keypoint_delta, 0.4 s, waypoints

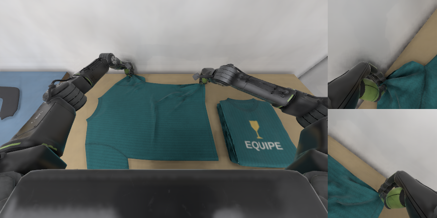R 220 457 468, 1 98 18, 0 -18 98, 0, tips 15 50 120, 19 59 126, 3 57 126, -12 51 122, -28 53 109. L -238 530 622, 1 100 6, -34 6 -94, 0, tips 16 -46 121, 22 -60 125, 4 -59 125, -13 -56 122, -27 -56 110. Base. Head 0 57. Camera 548, 0 84 54, 100 0 0

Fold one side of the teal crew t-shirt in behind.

R500500500t506526484i500477489m502488494r500500500l500500500 L495498495505499520502495521t502480490i498517494m501509496r501503499l500502500 B500500500 E500500
